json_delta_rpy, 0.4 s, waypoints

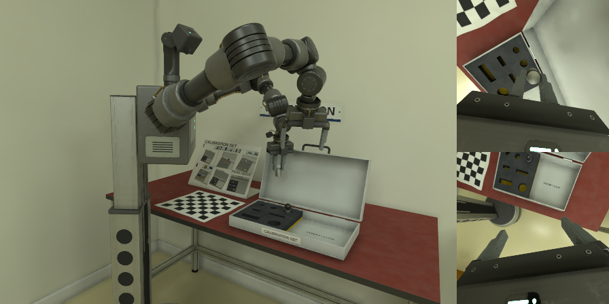R 499 -274 402, 3 34 -94, 100 -9 0, 110. L 512 126 232, 1 17 -99, 97 25 6, 26. Base. Camera 231 -1227 553, 4 98 -19, 100 -3 3

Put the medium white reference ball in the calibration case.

{"right": {"position": {"x": 0.1, "y": -0.6, "z": -0.3}, "rotation": {"roll": 0.1, "pitch": 0.0, "yaw": 0.0}}, "left": {"position": {"x": -12.0, "y": -13.5, "z": -114.0}, "rotation": {"roll": 7.4, "pitch": 4.6, "yaw": -25.2}, "grip": 0.15}}
